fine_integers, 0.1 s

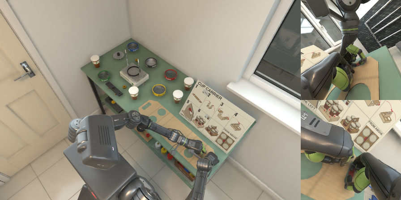R 523 -274 -3, 2 0 -100, 100 -3 2, 8, tips 17 25 106, 19 52 107, 7 44 74, -10 40 66, -22 39 60. L 526 -229 10, 22 -56 -80, -31 73 -60, 0, tips 21 -44 80, 17 -48 125, 7 -44 75, -10 -40 66, -22 -38 60. Base. Camera -13 -353 1266, 40 43 -81, 71 -70 -3
52328,-27401,-262,22414,21790,178,839,1707,2463,10639,1935,5246,10746,661,4358,7370,-1012,3993,6632,-2164,3878,5953,52560,-22860,1032,-5692,28185,-9505,0,2098,-4434,8046,1713,-4804,12458,661,-4403,7460,-979,-3965,6640,-2180,-3836,5956,0,0,0

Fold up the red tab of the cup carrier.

52311,-27404,-466,22428,21810,137,295,1708,2976,10535,1909,5097,10561,661,4358,7069,-1012,3993,6333,-2064,3978,5753,52481,-22423,-333,-5757,28271,-9139,0,2094,-4446,8053,2113,-3210,11760,663,-4402,7449,-983,-3988,6661,-2166,-3849,5977,-4,-5,0
